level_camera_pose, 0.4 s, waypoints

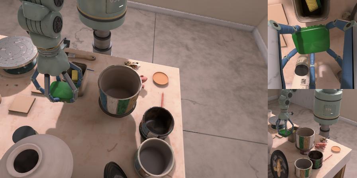R -184 565 353, -1 100 -7, 37 -6 -93, 79, tips 0 -60 191, 63 -21 191, 29 40 191, -16 22 191, -49 -16 191. Camera 691, 12 81 57, 99 -15 0
R454641338499600493537494407079t500500500i500500500m500500500r500500500l500500500

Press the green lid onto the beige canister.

R457625346502600495574495433064t500531495i456515493m476466489r525466481l540513489
